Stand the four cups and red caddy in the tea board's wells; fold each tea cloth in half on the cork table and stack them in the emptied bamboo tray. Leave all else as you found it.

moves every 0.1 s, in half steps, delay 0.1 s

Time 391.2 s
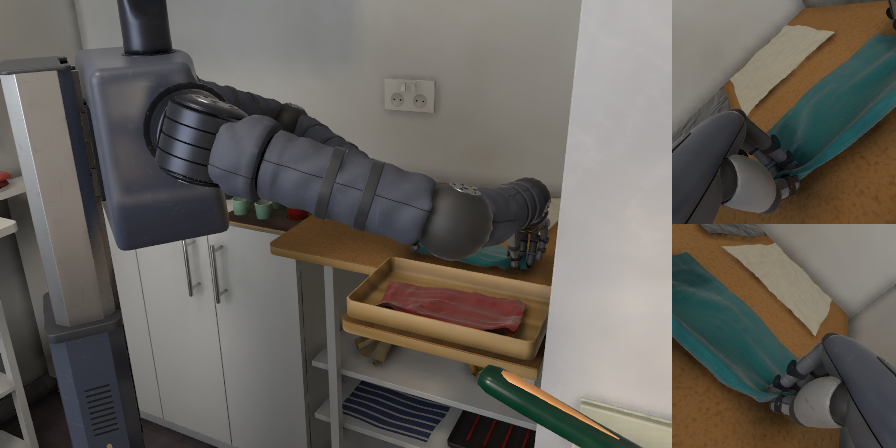C522 R582632531505599515530484594001t514541625i522555626m504558625r487558622l471559610e534572434 L538632554513599510434516426005t515463624i521443626m504442625r487444622l471442610e471578598

R495500490494500502500i499514499m500510500r501510499 L497500490496500504500t500512501i500490499m500490501r500489500
R495500490492500502500t500494500i499504499l501504499 L495500490496500506500m500496500r501495500l501495499
R493498490492500502500t500499500r500505500 L493500488496500508500
R491500488492500504500 L493500486496500506500
R491500484494500504500m500499500 L493500484496500506500t500499500l500499500e506496494
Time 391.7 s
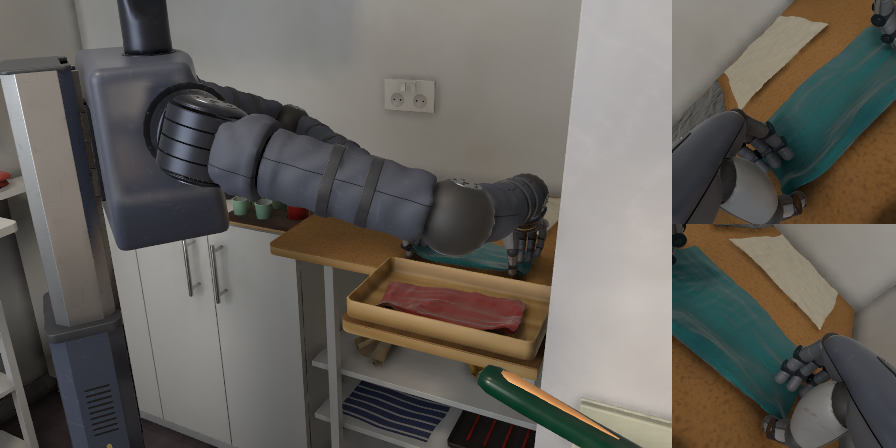C522 R581632528504600509531490595034t515522624i521572626m504572625r487571621l473573609e534570433 L537632551508600506434510425034t515478625i521429625m504429625r488429622l472427609e472579597

R491500482494500502500 L493500482496500506500
R491500484494500502500 L493498482498500506500
R491500486496500502500 L493500484498500506500
R493500490 L495500490
R496500494498500502500 L496500494498500502500
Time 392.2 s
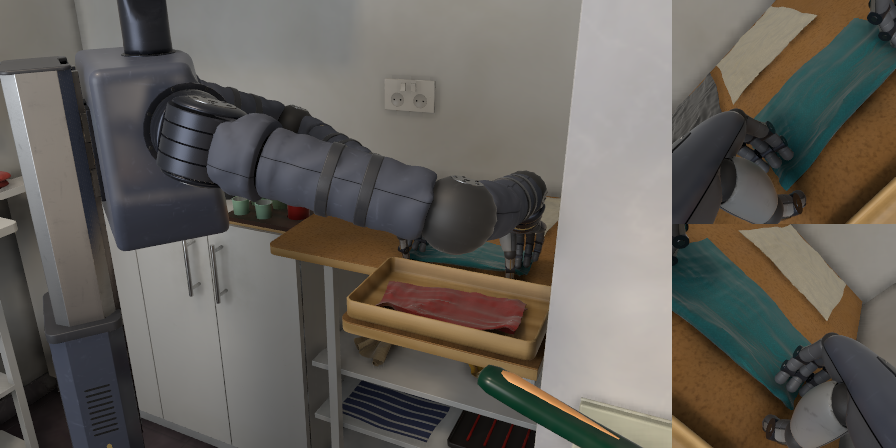C522 R579633524502600505531495595034t515523624i521571626m504571625r487572622l473574609e534568431 L535632547503600503434504425033t515477625i521429625m504429625r488429622l472426609e474578595

R498500498 L498500496
hold
hold
R500496500 L500496500
R500492502 L502492502
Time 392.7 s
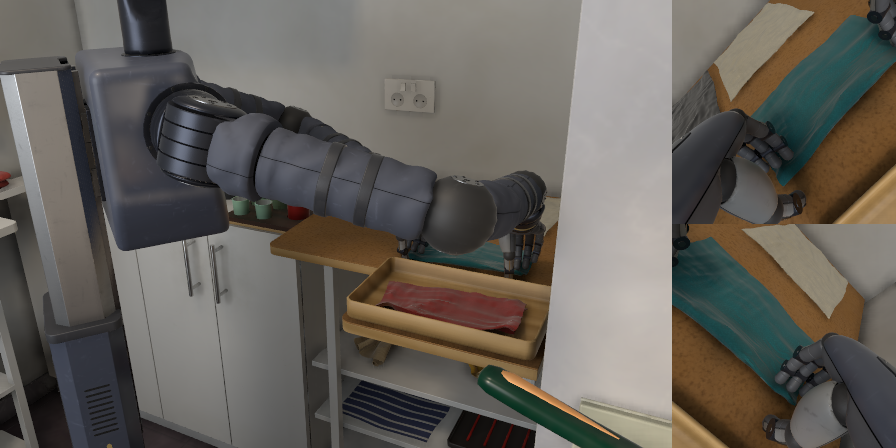C522 R578632523501600504531496595034t515523624i521571626m504571625r487572622l473574609e534568430 L534632546502600502434503425033t515477625i521429625m504429625r488429622l472426609e474579594

R504488508500498498500 L508488506
R505488514 L511488513502498500500
R507492512500498500500 L513494517
R506498508502498500500 L515498515500498498500
R504500506 L511500513
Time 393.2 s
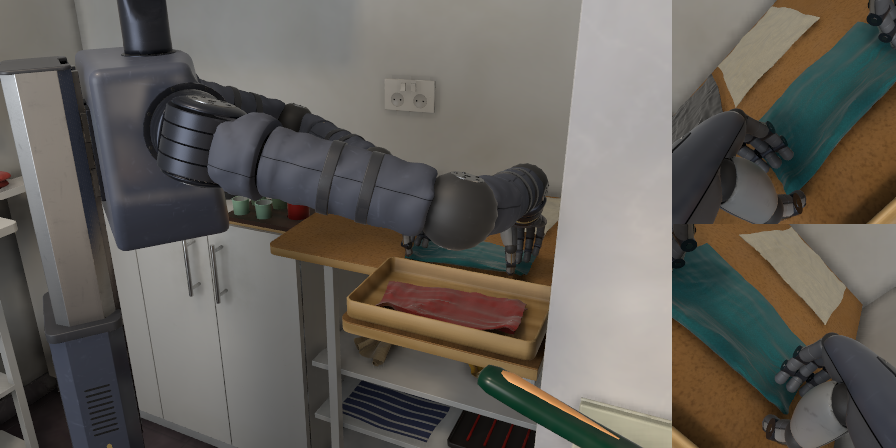C522 R579630526502600504529495595034t515523624i521571626m504571625r487572622l473574609e535568432 L537630549503600503435504424033t515477625i521429625m504429625r488429622l472426609e474577595

R502500504 L508498508
L504498506
hold
hold
hold
Lt499507500i500511501m500513501r500514500l500514500
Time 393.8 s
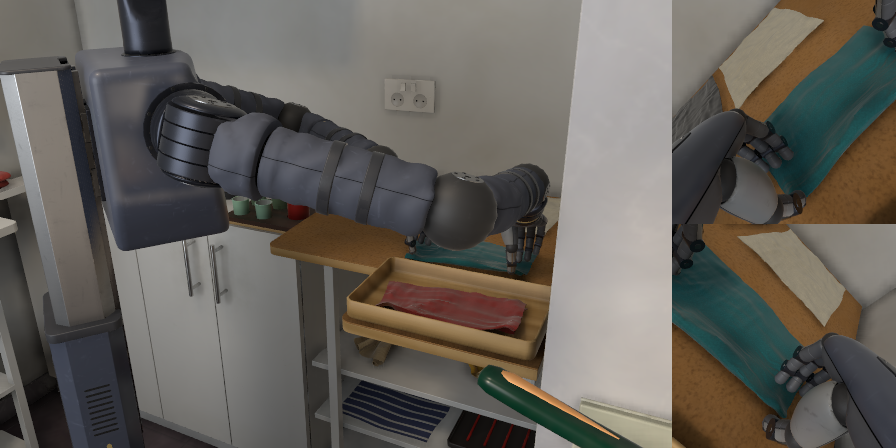C522 R580630526502600505529495596034t515523624i521571626m504571625r487572622l473574609e535568433 L539630550503600503435504424033t515477625i521429625m504429625r488429622l472426609e474577596

hold
Li500512500m500511500
Li500507499
hold
hold
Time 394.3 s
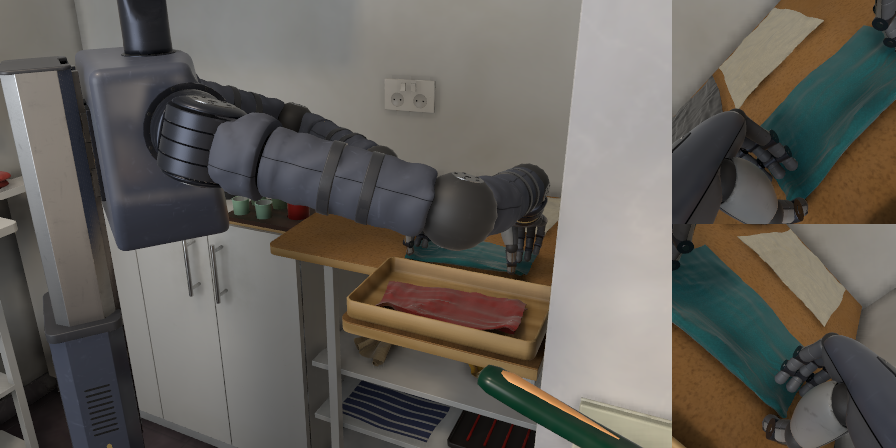C522 R580630526502600505529495596034t515523624i521571626m504571625r487572622l473574609e535568433 L538630550503600503435504424026t514484625i521443626m504443626r488443622l472440609e474577596

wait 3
Rt500498500i500488500m500486500r500486500l500486500
hold
Rt500499500i500488499l500489500
hold
Ri500497500
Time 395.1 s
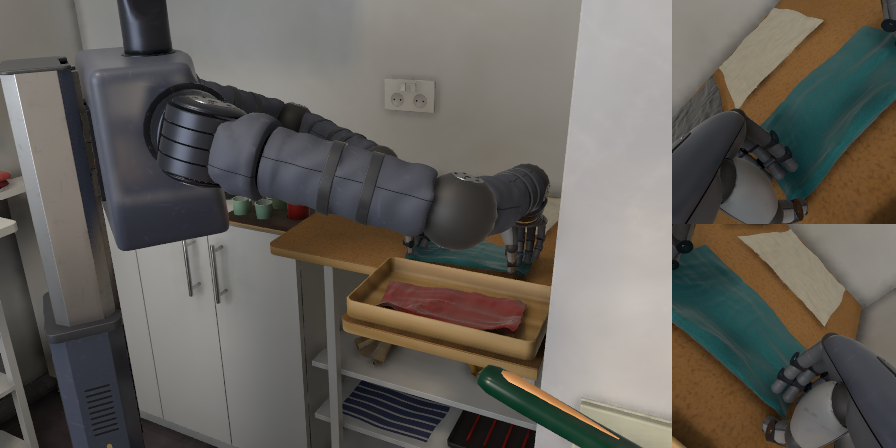C522 R580630526502600505529495595021t515521624i521558625m504557625r487558622l472560609e535568433 L538630550503600503435504424026t514484625i521443626m504443626r488443622l472440609e474577596

hold
hold
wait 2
R500506500498500500500 L500508500
R500514502496500502500 L500514500
R500518502496500502500 L500516500
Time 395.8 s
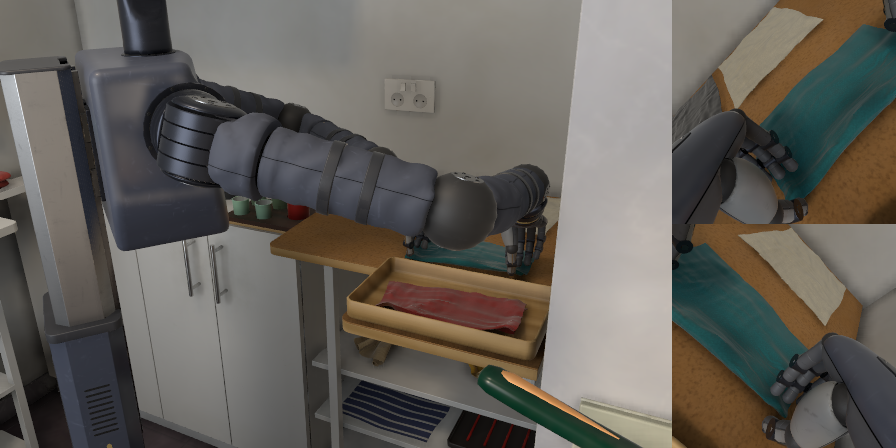C522 R580632526501600503529497596020t515521624i521557626m504557625r487558622l472559609e535568434 L538632550503600503435504424026t514484625i521443626m504443626r488443622l472440609e473578595

R500516500496500502500 L500516500
R500512500 L498514500
R498508500498500500500 L498508500
L500504500
R500502500
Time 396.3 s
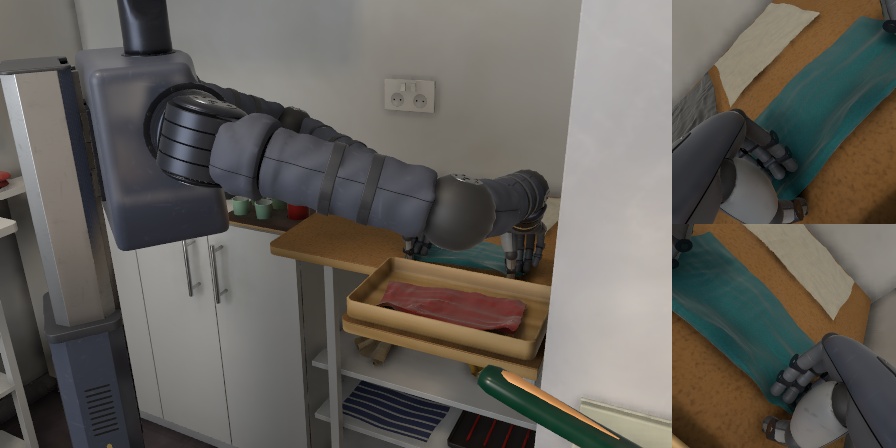C522 R580634526501600501529499596020t515521624i521557626m504557625r487558622l472559609e535569435 L539634550503600503435504424026t514484625i521443626m504443626r488443622l472440609e473579595

Lt500500499
R500502502
R502502504 Lt500501499
R504502508 Lt500500499
R505502510 Lt500499500
R507502512 Lt500499501
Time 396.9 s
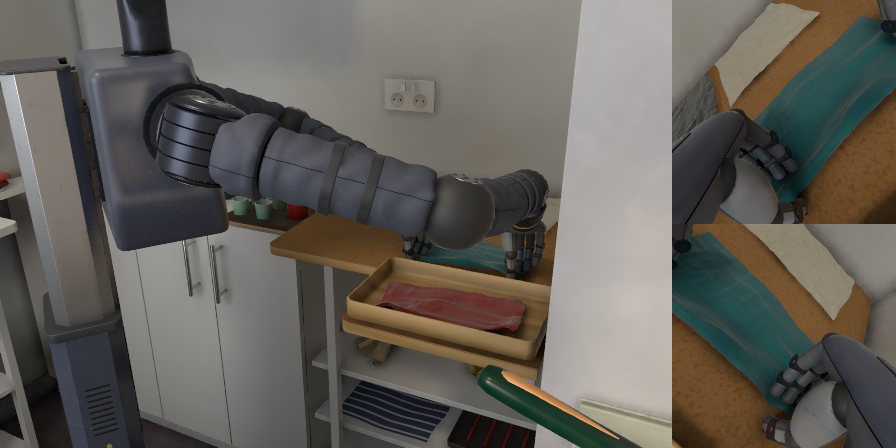C522 R580635527501600501529499596019t515521624i521555625m504556625r487558622l472559609e535570437 L538634550503600503435504424026t514484623i521444626m504443626r488443622l472440609e473579595

R507500512
R505500512
R505502510
R505502510
R507502510 Lt500501499
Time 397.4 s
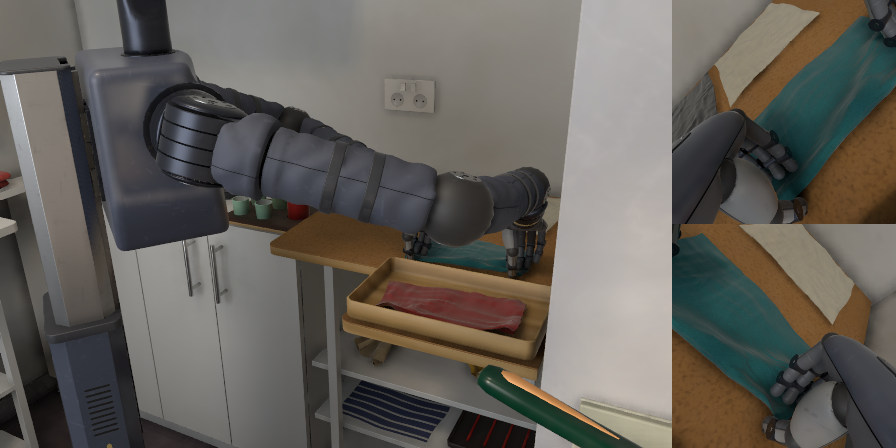C522 R582635530501600501529499596019t515521624i521555625m504555625r487558622l472559609e536570441 L538634550503600503435504424026t514484625i521444626m504443626r488443622l472440609e473579595

R505500510e503494512 Lt499503500
R504500506502500500500 Lt500502500e502494500
R502502502504500498500 Lt499500500
R502500500506500498500 Lt500498500
R500500498504500498500
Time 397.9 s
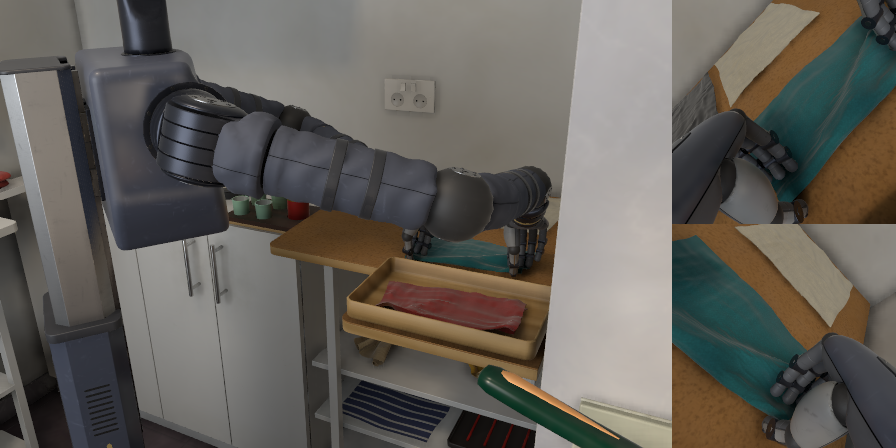C522 R583635532501600503529497596019t515521624i521556625m504556625r487558622l472559609e536570441 L539634550503600503435504424027t514485624i521444626m504443625r488443622l472440609e473578595

hold
hold
R500502500502500500500 L500502500502500500500t501498500
R500504500504500500500t500499500 L500504500502500498500t501500500
Lt500502501
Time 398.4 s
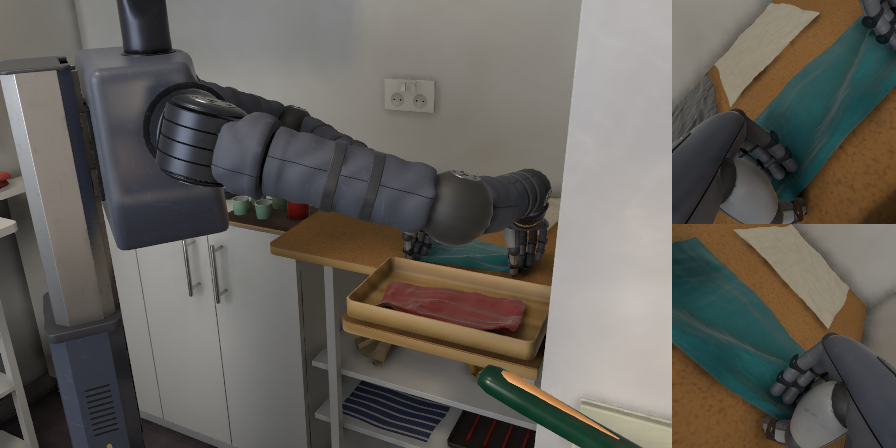C522 R583634532502600505529495595020t515521624i521556625m504556625r487558622l472559609e535570440 L538634550503600504435505424026t514484624i521444626m504443625r488443622l472440609e474578595

L500504500
Rt500497500 Lt500502501
Rt500496501 Lt500503501
Rt500497501 Lt502489501
Rt500499501 Lt504469498
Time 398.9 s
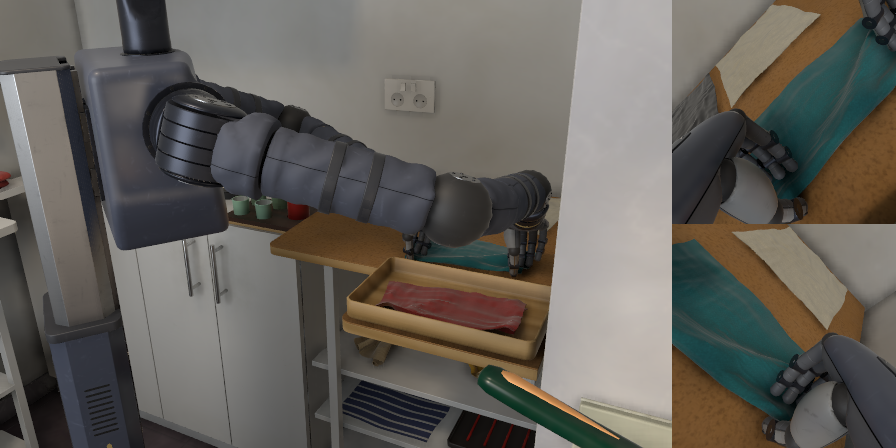C522 R583634532502600506529494595021t515521624i521557626m504556625r487558622l472559609e535570440 L538634550504600503435505424025t514483626i521444626m504443626r488443622l472440609e473578595

Lt504466496
Rt501499501 Lt504460490
Rt501498501 Lt505458479
Rt500497501 Lt502488494
Rt500494501 Lt501503500
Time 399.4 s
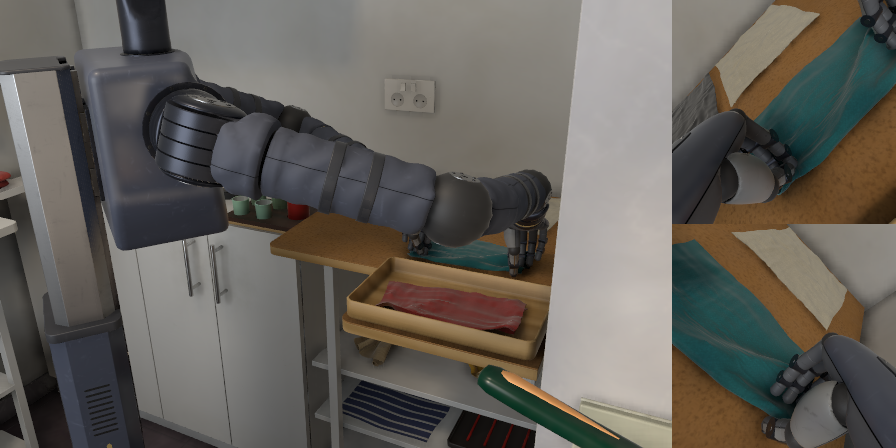C522 R583634532502600506529494595020t515521625i521557626m504556625r487558622l472559609e535570440 L538634550504600504435505424000t517444620i522438627m504443625r488443622l472440609e473579595

Rt500492500 Lt501510503
Rt500489500
Rt499488499 Lt501504501
hold
Rt500492499 Lt500502500
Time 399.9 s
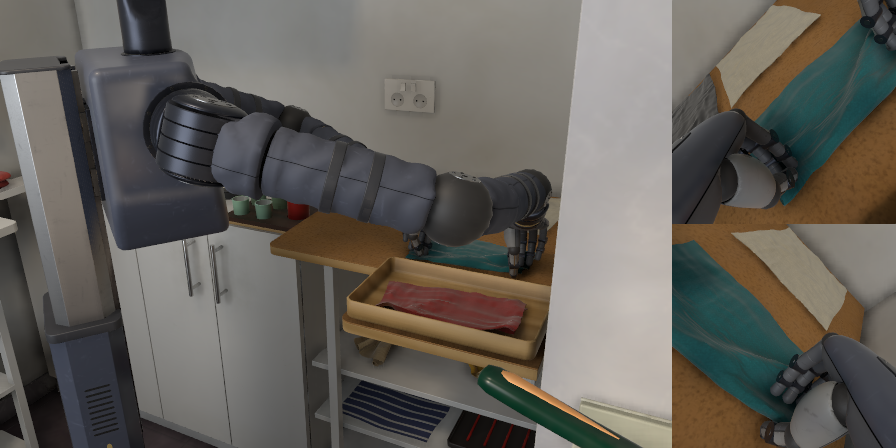C522 R583634532502600506529494595027t514514625i521557626m504556625r487558622l472559609e536570440 L539635550504600504435506424000t517454622i522441626m504444625r488443622l472440609e473579595

Rt501498500
Rt502512500
Rt502522501
hold
hold
hold
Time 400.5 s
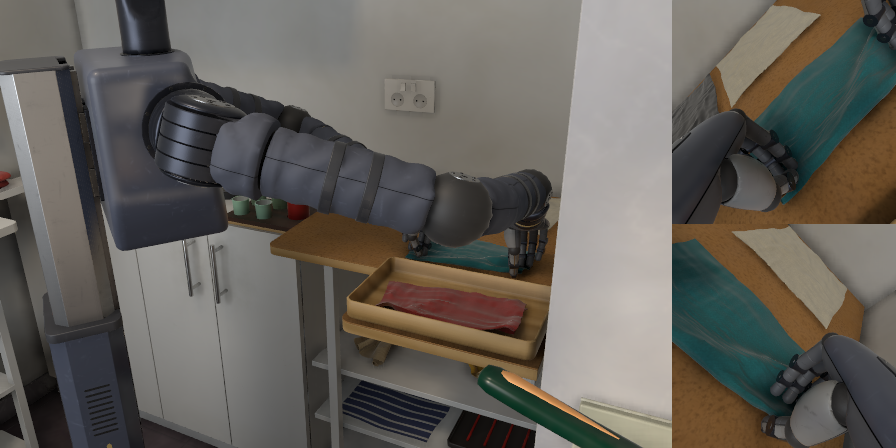C522 R583634531502600505529494595015t516527626i521557626m504556625r487558622l472559609e535570440 L538635550504600504435506424000t517455622i521442626m504443626r488443622l472440609e473579595

hold
hold
hold
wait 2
Rt499486499
Rt499477497
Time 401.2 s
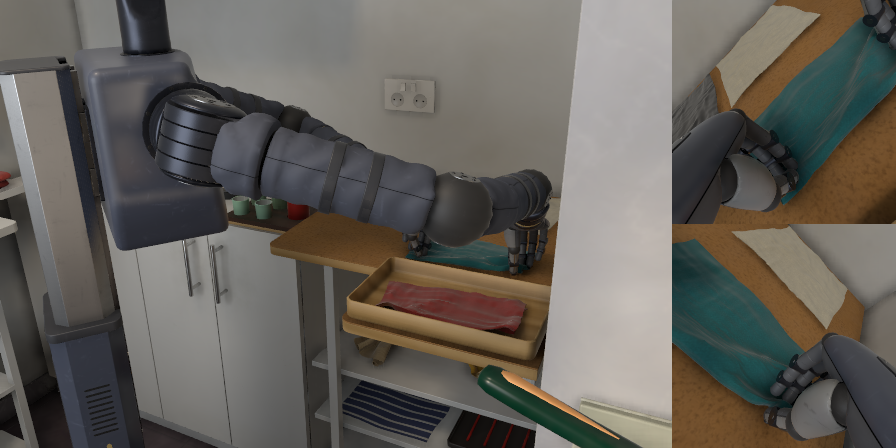C522 R583634532502600506529494595012t516530626i521557626m504556625r487558622l472559609e536570440 L538635550504600504435506424000t517456622i521443626m504443625r488443622l472440609e473579595

hold
Rt500484497
Rt499488499
Rt500493500
Rt500496500
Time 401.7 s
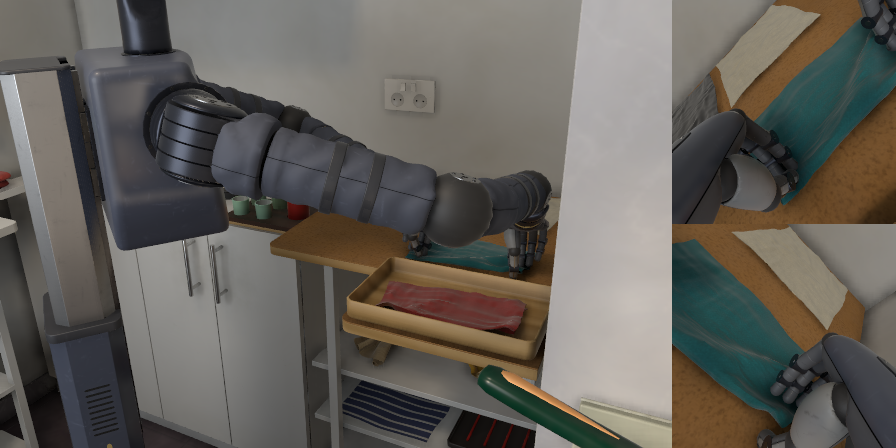C522 R583635532502600506529494595035t515507623i521557626m504557625r487558622l472559609e535571440 L538635550504600504435506424000t517456622i521443626m504444625r488443622l472440609e473579595

hold
Rt500497500
Rt500497500
Rt500497499
hold
Rt499497499 L500502500
L500498500
R500502500498500500500 L500494500
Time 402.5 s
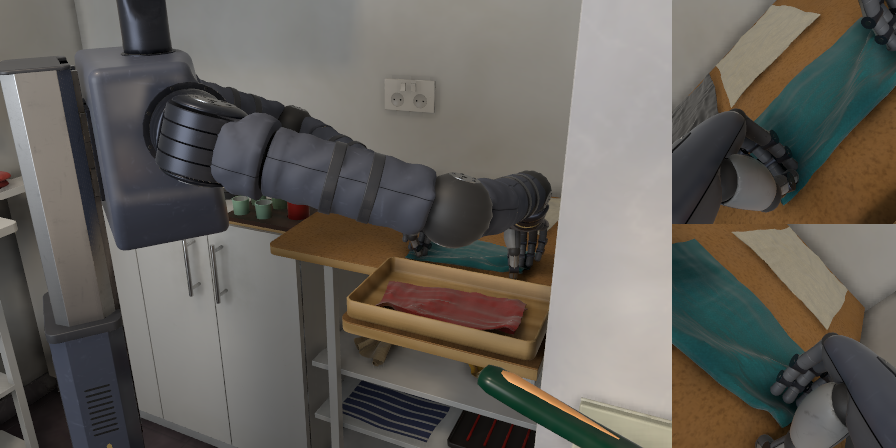C522 R583635532502600506529494595039t515503622i521557626m504557625r487558622l472559609e535571440 L538635550504600504435506424000t517456622i521443626m504443625r488443622l472440609e473579595

L502490502498500502500
L502490504
L502494504
hold
hold
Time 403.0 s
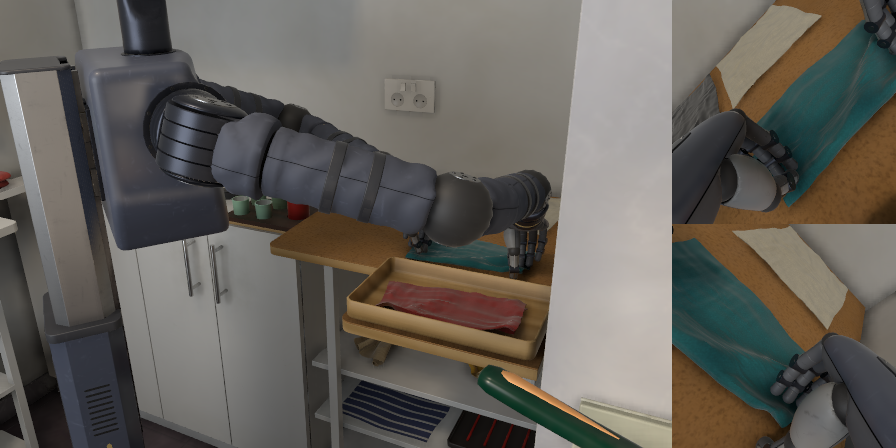C522 R583635532502600505529494595040t514502622i521557626m504557625r487558622l472559609e535570440 L539633551503600503435504424000t517456622i521443626m504443626r488443622l472440609e473578595

hold
R500500500 Lt499505502
Lt498521502
Lt497525502
hold
hold
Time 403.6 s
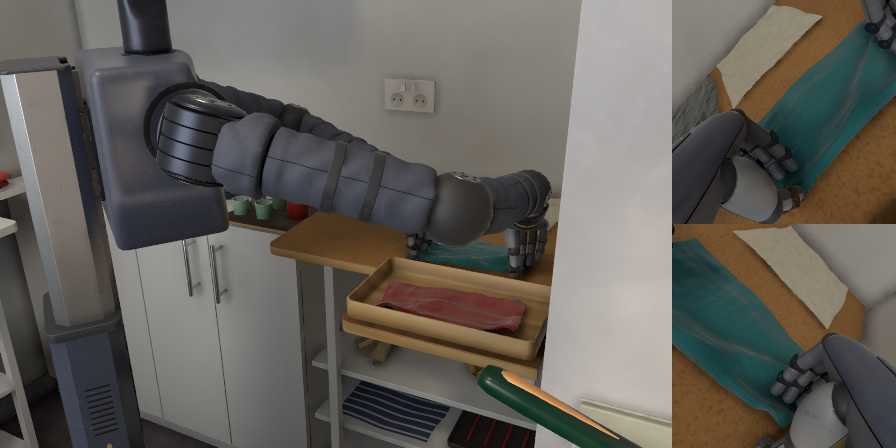C522 R583635532502600505529495595040t514502622i521557626m504557625r487558622l472559609e536570440 L539633551503600503435504424021t514479625i521443626m504443626r488443622l472440609e473578595

hold
hold
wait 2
L500504500
L500510500
L500510500
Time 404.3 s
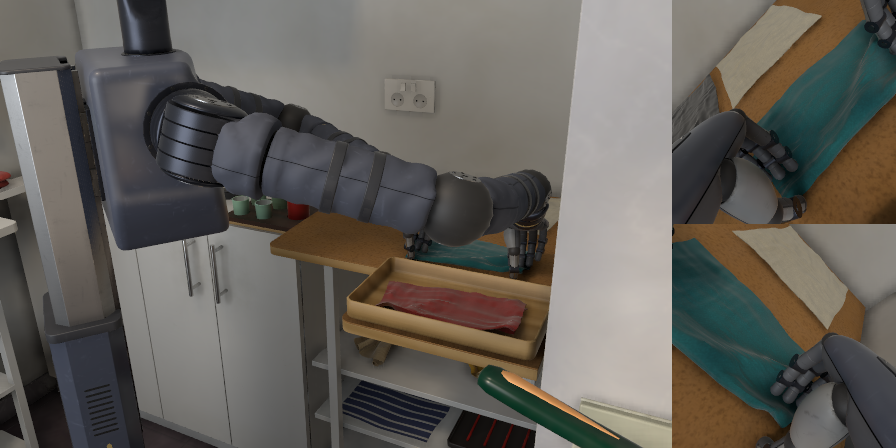C522 R583634532502600505529494595040t514502622i521557626m504557625r487558622l472559609e536570441 L539634551503600503435504424023t514481625i521443626m504443626r488443622l472440609e473578595

L500506500
hold
hold
Lt501500499
L500502500
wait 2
Lt501491501
Lt502478500
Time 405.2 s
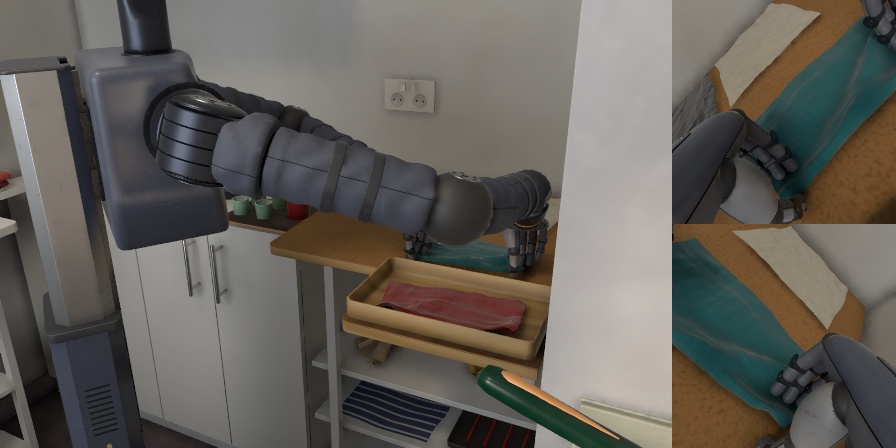C522 R583634532502600505529494595040t514502622i521557626m504557625r487558622l472559609e536570441 L539634551503600503435504424021t515480624i521443626m504443625r488443622l472440609e473579595

hold
Lt502473497
Lt501487498
Lt500497500
Lt500501499
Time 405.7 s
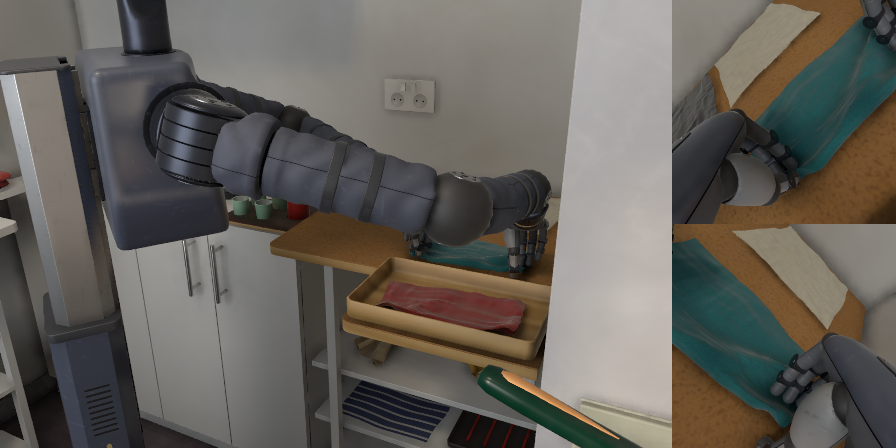C522 R583634532502600505529494595040t514502622i521557626m504557625r487558622l472559609e536570441 L539634551503600503435504424000t517457624i521442626m504443626r488443622l472440609e473579595

Lt500502499
hold
hold
hold
Lt498499501i500506500m500505500r500505500l500504500
Ll500505500
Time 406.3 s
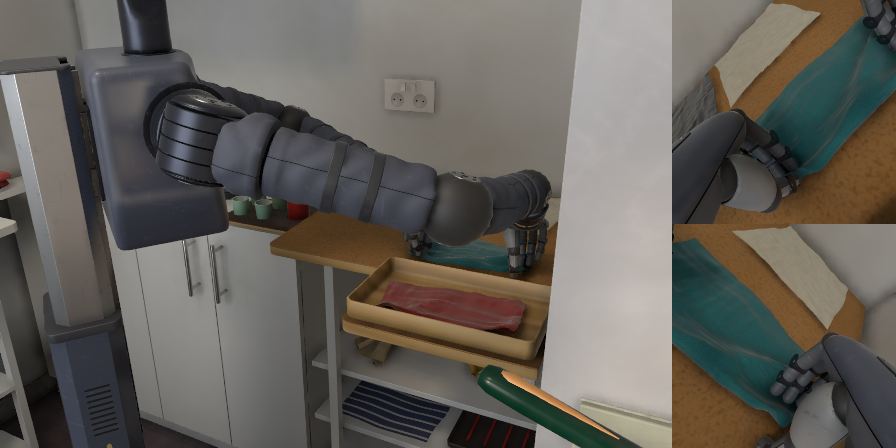C522 R583634532502600505529494595040t514502622i521557626m504557625r487558622l472559609e536570441 L539634551503600503435505424000t517459624i521443626m503444626r488444622l472441609e473579595

Lt498497501i500508499m501506500r500506500l500505500
L498502498t499494500i499508498m501507500r500506500l501505500
Lm500507499r500506500l501505500
Lt500493497i499508497m500504498l500505500
Lt501485495i499512496m500507497l500503500
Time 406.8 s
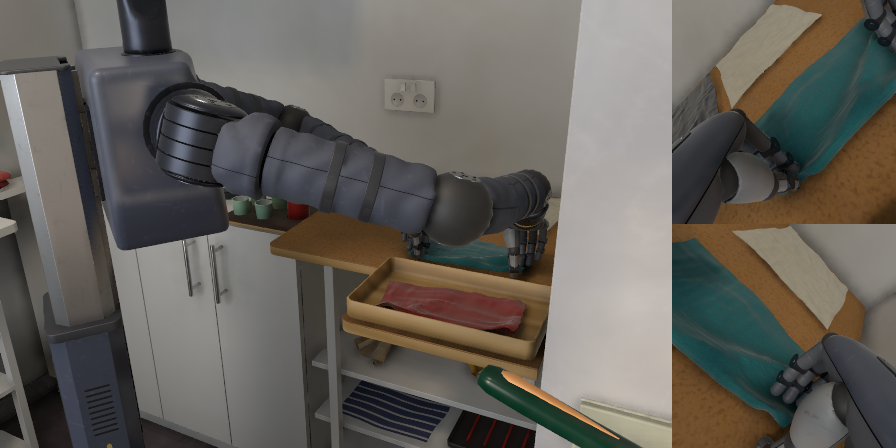C522 R583635532502600505529494595040t514502622i521557626m504557625r487558622l472559609e536570441 L539634551503600503435505424000t515460626i522447627m503448627r488453622l472450609e473578595

Lt502479493i498514495m501508496
hold
hold
L498502500i499514495
R500500500 L498498500
R500498500498500500500 L500494502
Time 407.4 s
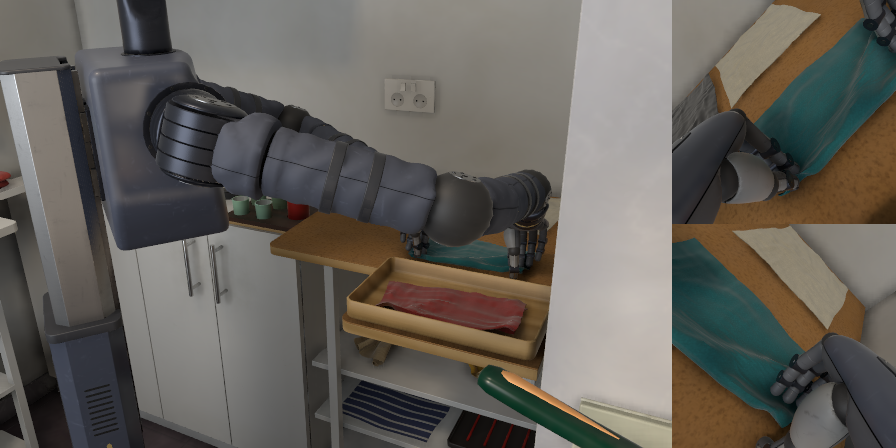C522 R583634532502600505529494595040t514502622i521557626m504557625r487558622l472559609e536570441 L539634551503600503435504424000t515459626i522448626m503449627r488453622l472451609e473578595

L502488502
L502484502t502479493
L500484502
hold
L500496500
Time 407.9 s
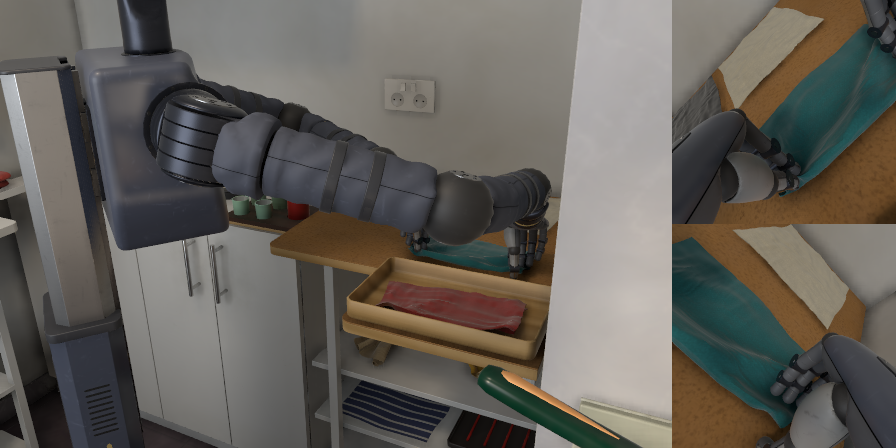C522 R583634532502600504529495596040t514502622i521557626m504557625r487558622l472559609e536570441 L539631551503600503435504424000t515459626i522448626m503449627r488453622l472451609e473577596

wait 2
Rt499501501
Rt500514502
Rt503535501
Rt503536501
Rt502524500
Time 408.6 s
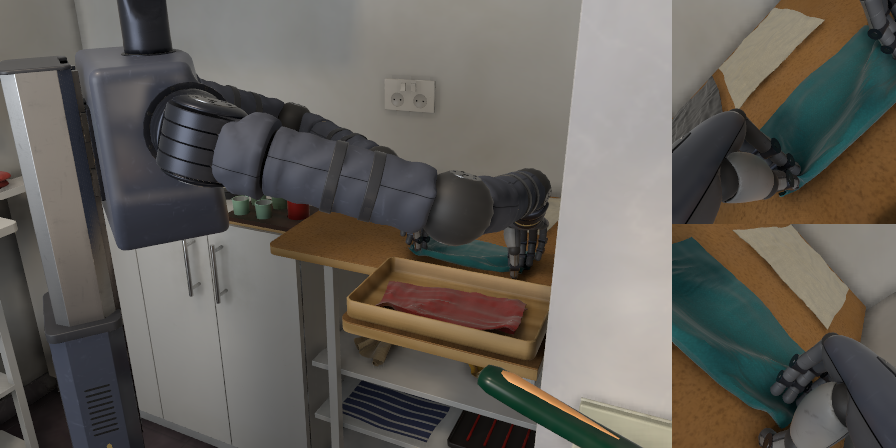C522 R583634532502600504529495596017t515524624i521557626m504557625r487558622l472559609e536570441 L539631551503600503435504424000t515459626i522448626m503449627r488453622l472451609e473577596

hold
hold
hold
hold
Rt498504500i500494500m500495500r500495500l500495500
hold
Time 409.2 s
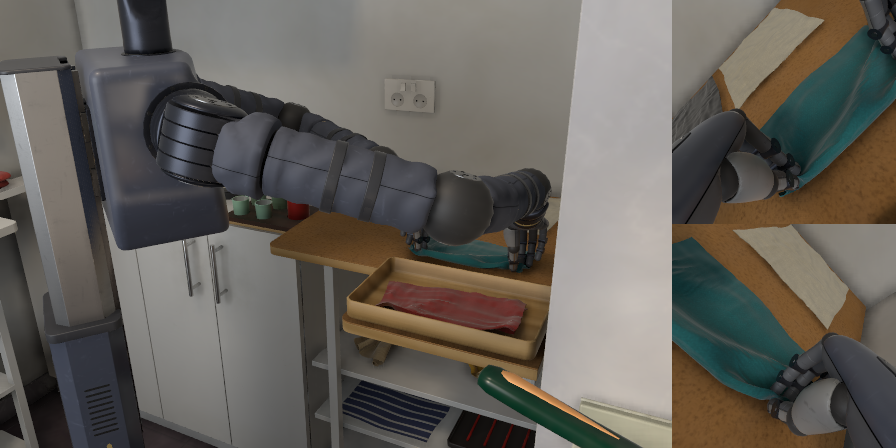C522 R583634532502600504529495596002t516540624i521557626m504557625r487558622l472559609e536570441 L539631551503600503435504424000t515459626i522448626m503449627r488453622l472451609e473577596

Rt499505500i500492499m500494500r500494500l500495500
Rt499504499i500491497m500494499r500494500l500495500
Rt499502499i500492498m501493499r500494500l500495500
Rt500509497m501497498l501496500
Rt501516495i499491497m501497498
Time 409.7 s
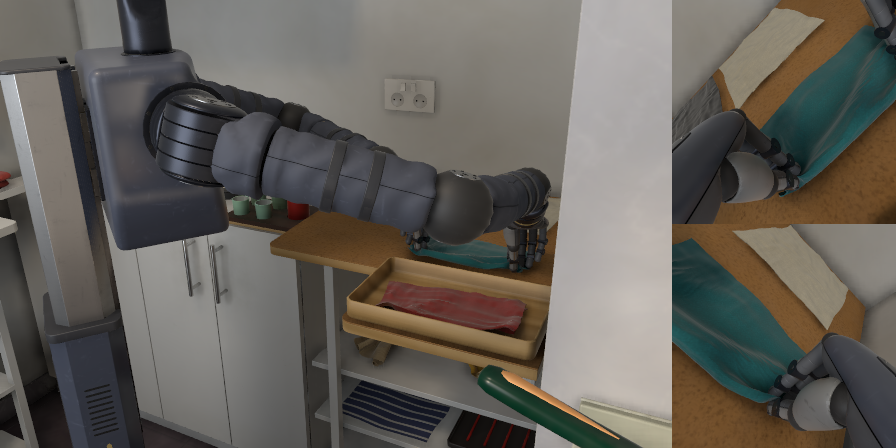C522 R583634532502600504529495596000t516538626i522552626m503551627r487549622l472551609e536570441 L539631551503600503435504424000t515459626i522448626m503449627r488453622l472451609e473577596

Rt501521493i498489496m500496497
hold
hold
hold
R502498500 L502498502
R502494502 L504494506
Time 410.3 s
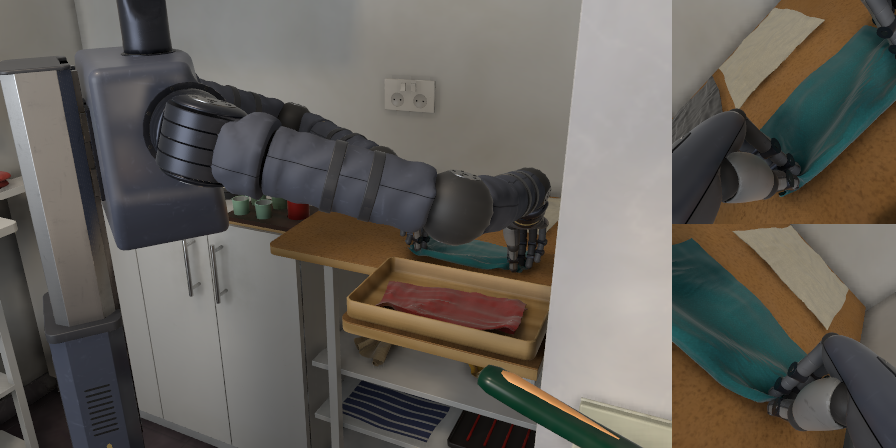C522 R583634532502600504529495596000t516539626i521552626m503551626r487547622l473549609e536570441 L539630551503600503435504424000t515459626i522448626m503449627r488453622l472451609e473577596

R502488502500500502500 L506490508
R502480504 L505488510
R502474504 L505482510
R502470506 L503478510
R502468506 L504478508
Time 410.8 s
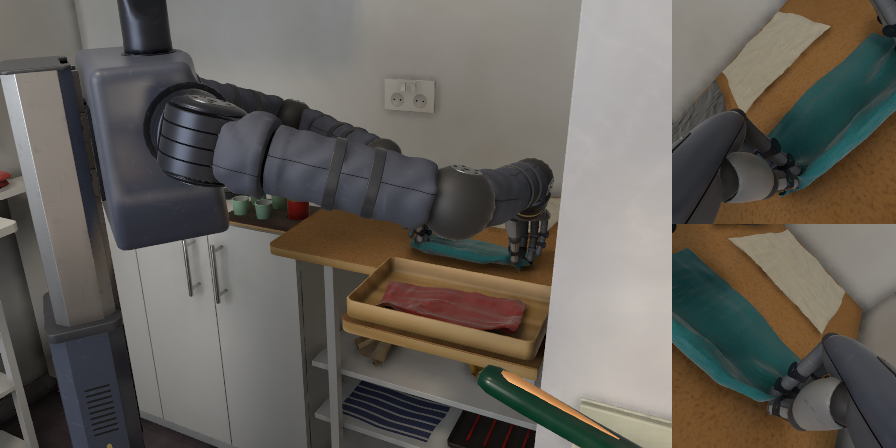C522 R583629533501600504529496596000t516539626i521552626m503551626r487547622l473549609e536568441 L540626554503600503435504424000t515459626i522448626m503449627r488453622l472451609e473575598

R502470504 L504476508
R502470504 L504474506
R502470504 L502476506e504482504
R502474504 L502478504
R502480502 L502482504
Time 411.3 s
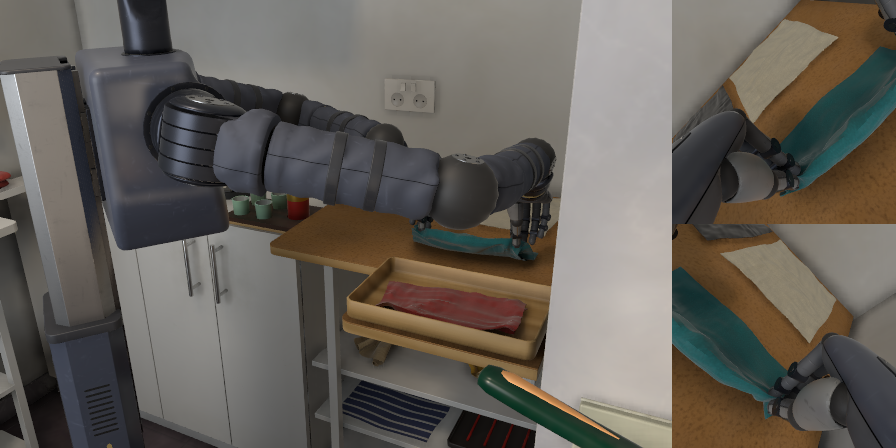C522 R584621534501600504529496596000t516539626i521552626m503551626r487547622l473549609e537564441 L541620556503600503435504424000t515459626i522448626m503449627r488453622l472451609e474571599

R500484502 L502486502
R500488502 L500490502
hold
hold
hold
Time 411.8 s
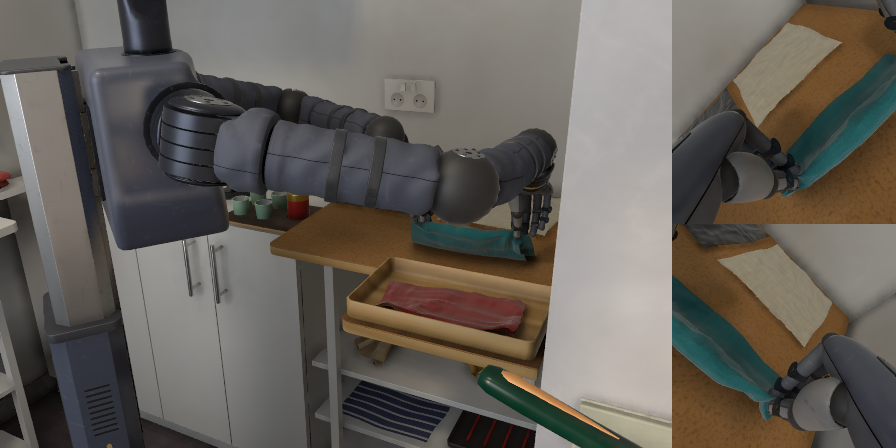C522 R584618535501600504529496596000t516539626i521552626m503551626r487547622l473549609e537563442 L541618556503600503435504424000t515459626i522448626m503449627r488453622l472451609e474570600

R500500500 L500500500
R500494500 L500494500
R500486502498500500500 L500486502
R500476502498502498500 L502478502498502498500
R500470504498502496500 L502472504496502498500
R502464504498502494500e506472502 L502462504496502496500
R502458504496502494500 L500456504496502496500
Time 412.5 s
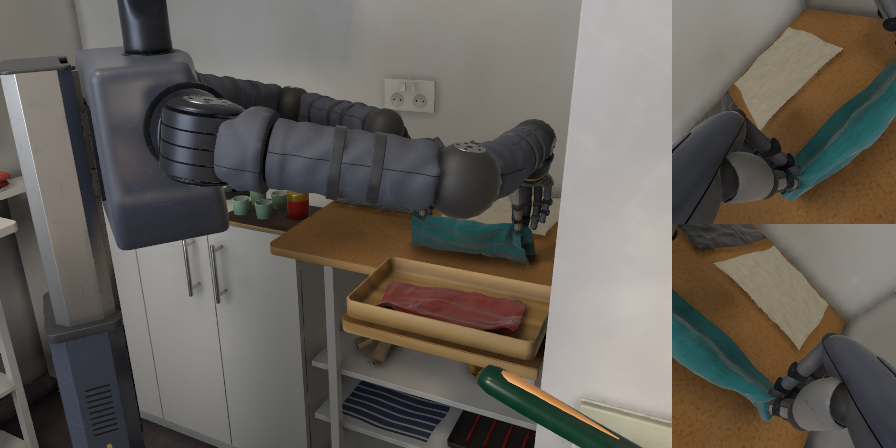C522 R584613535503600503530496595000t516539626i521552626m503551625r487547622l473549609e538559442 L542613557504600501434504425000t515459626i522448626m503449627r488453622l472451609e473568601

R500454502496504496500 L500456504496502496500
R498456500498504496500 L500456500494502496500e500476508
R500456494498504494500 L500456496
R499456490496504496500 L498458492496502498500
R497458486496504496500 L497458488494504498500
